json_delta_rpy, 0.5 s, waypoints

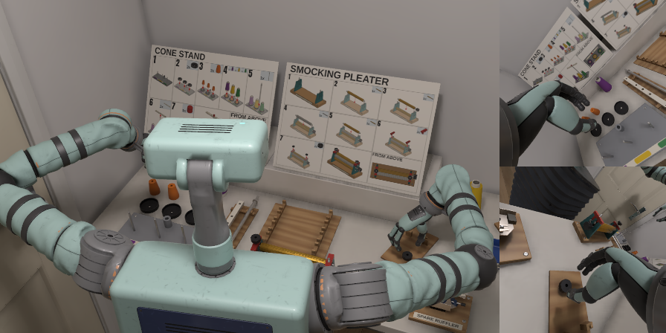R 492 -335 862, 0 0 -100, -32 95 0, 38, tips 12 14 104, 20 65 105, 5 64 105. L 490 310 1068, 0 0 -100, -98 17 0, 25, tips 13 -20 104, 20 -58 105, 6 -58 105. Base. Camera -598 -271 1998, 75 23 -63, 22 -97 -9

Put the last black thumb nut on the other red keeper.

{"right": {"position": {"x": 0.6, "y": 0.0, "z": -42.5}, "rotation": {"roll": -0.4, "pitch": -0.1, "yaw": 0.5}, "thumb": {"thumb_x": 0.1, "thumb_y": -0.2, "thumb_z": 0.0}, "index": {"index_x": 0.0, "index_y": 0.1, "index_z": 0.0}, "middle": {"middle_x": 0.0, "middle_y": 0.7, "middle_z": 0.0}}, "left": {"thumb": {"thumb_x": -0.2, "thumb_y": 0.2, "thumb_z": 0.0}, "index": {"index_x": -0.5, "index_y": 0.1, "index_z": 0.0}, "middle": {"middle_x": 0.0, "middle_y": -0.1, "middle_z": 0.0}}, "base": {"forward": 0.0, "left": 0.1, "turn_left": 0.0}}
